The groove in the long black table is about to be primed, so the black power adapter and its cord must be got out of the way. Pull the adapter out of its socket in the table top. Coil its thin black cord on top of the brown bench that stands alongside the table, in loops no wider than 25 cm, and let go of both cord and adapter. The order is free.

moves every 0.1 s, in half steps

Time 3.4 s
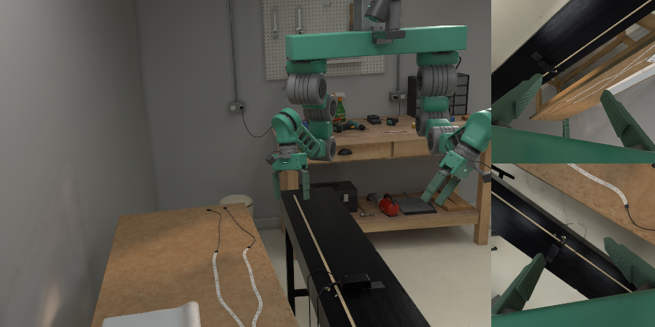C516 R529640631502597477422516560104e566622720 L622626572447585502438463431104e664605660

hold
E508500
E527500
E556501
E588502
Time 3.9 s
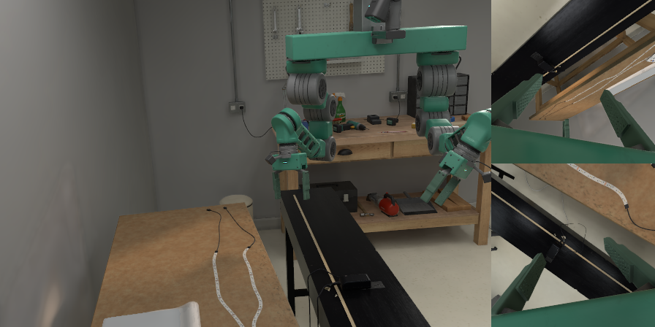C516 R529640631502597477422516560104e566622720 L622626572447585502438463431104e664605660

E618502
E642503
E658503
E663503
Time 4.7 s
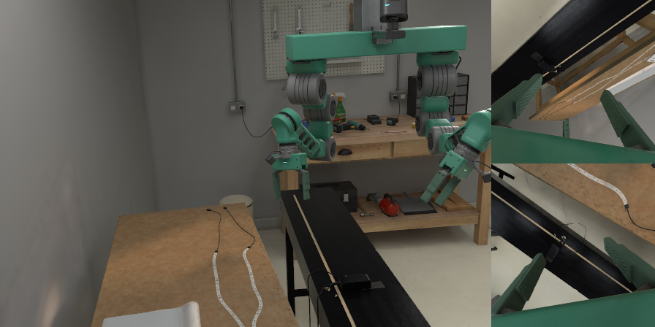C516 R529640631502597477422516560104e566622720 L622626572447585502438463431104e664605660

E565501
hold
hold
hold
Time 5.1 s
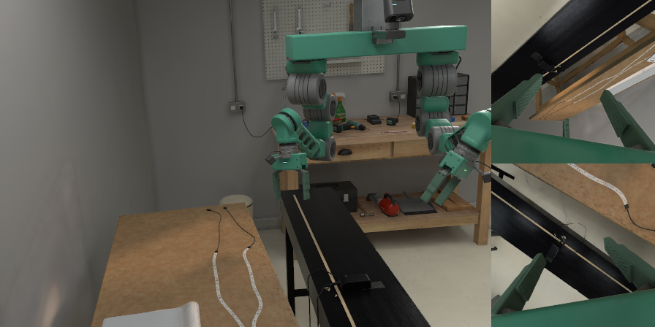C516 R529640631502597477422516560104e566622720 L622626572447585502438463431104e664605660

hold
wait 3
B500501498
B501504491
B503508482
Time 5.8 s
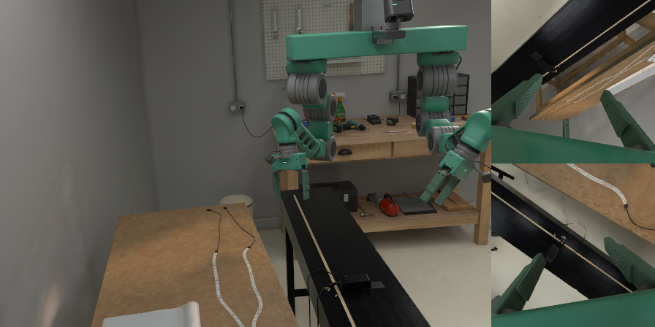C516 R529640632502597477422516561104e567622720 L622626572447585502438462431104e665605659

B504512473
B506515464
B507519456
B508522448
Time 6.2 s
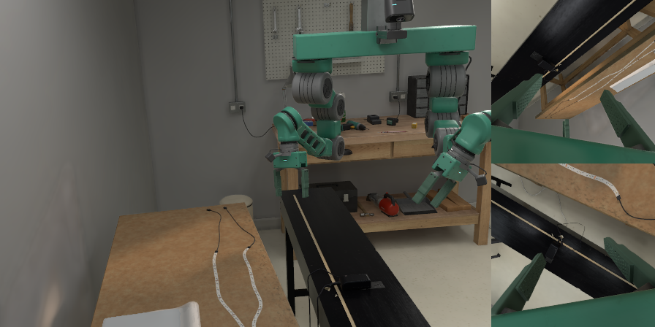C516 R529640637500597477428516567104e576622722 L617626570447585507432463436104e667605652

B509525441
B511528435
B512530430
B512532425
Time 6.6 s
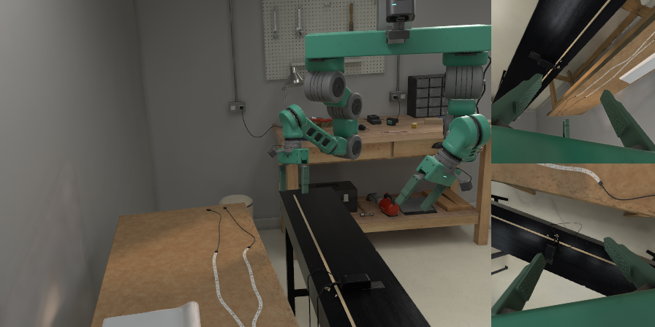C516 R532640649496597477443516580104e594622724 L605626566450585517421463451104e670605638

B513533420
B514535418
B515536416
B514535416
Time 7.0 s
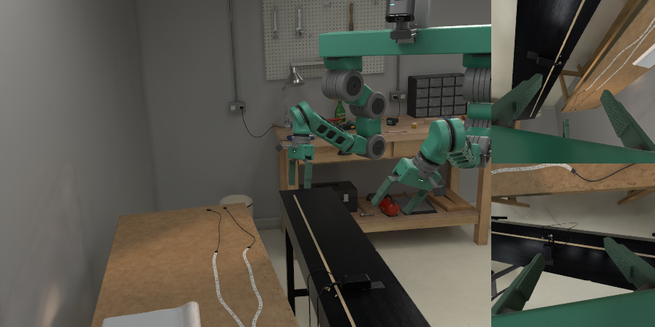C516 R538640661491597479460516590104e617622721 L592626565454585527413463469104e670605619

B515536414
B514535417
B514534419
B513533421
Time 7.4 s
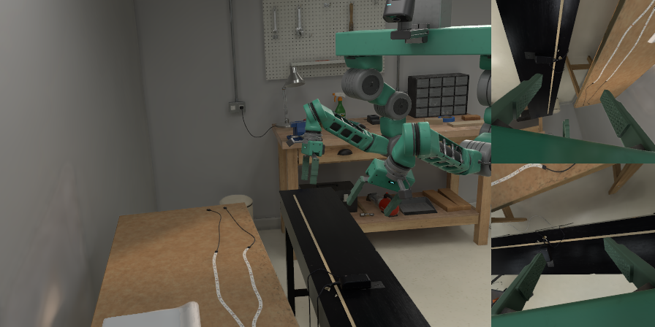C516 R548640674486597481484516597104e638622712 L576626567462585538408463491104e666605601

B512532425
B511530430
B511527437
B510524443
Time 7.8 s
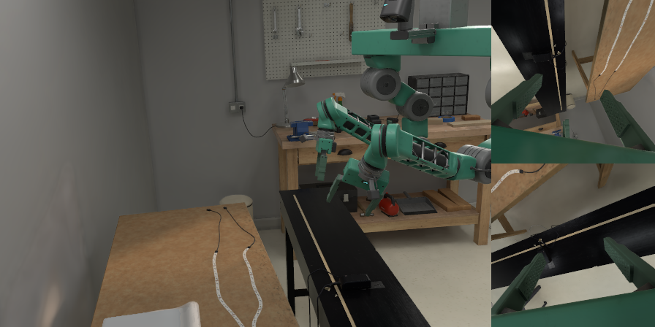C516 R560640683482597485507516598104e655622701 L563626573472585545408463513104e658605586

B508521450
B506518459
B505514467
B504510475
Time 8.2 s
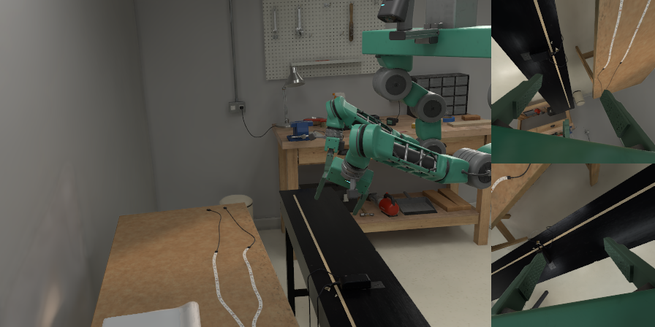C516 R567640687480597488520516597104e664622692 L556626577478585549411463525104e652605578

B502507484
hold
hold
hold
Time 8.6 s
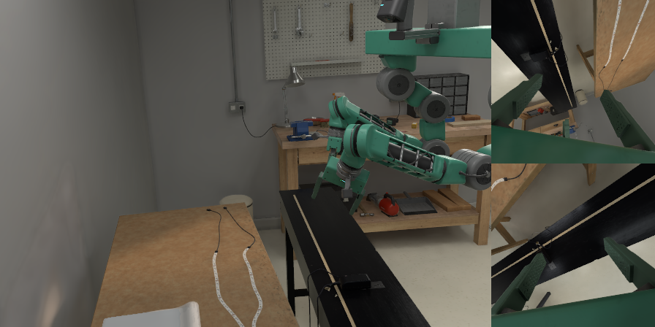C516 R569640688480597488522516596104e665622690 L554626578479585549411463527104e651605577

hold
hold
R495516488500494504460 L510512507494502503467
R486532479500488509460 L519526515486504509500
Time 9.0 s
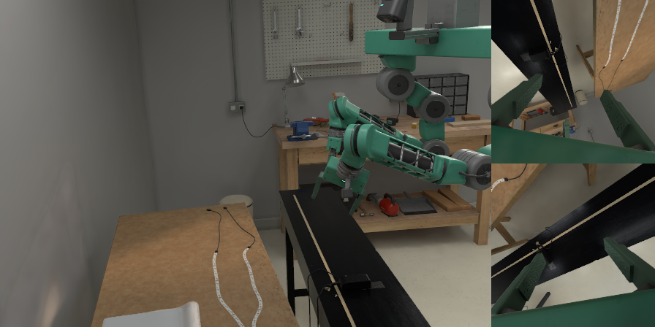C516 R568641687479597488521516596104e666622691 L554627579479585548412462528104e652606577

R485542474501486512460e526502519 L532546524477506513500
R483542473502484513500e529492522 L540556531472508514500
R484544471504484514500e530490525 L546562536469512515500e545522522
R482544470503484515460e528490529 L548564537469514515500e542514518
